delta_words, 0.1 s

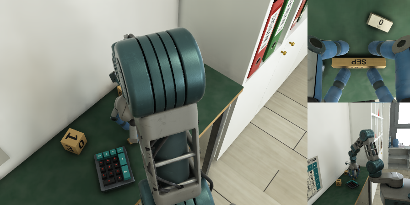R -64 733 447, 0 100 0, 99 0 -12, 49, tips 0 -34 158, 34 0 157, 0 34 157, -34 0 157. Camera 765, -2 81 59, 100 3 0

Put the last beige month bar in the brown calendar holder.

R right 7 down 2 near 9 tipaway 0 open 3t500500500i501500500m500503502r497500501
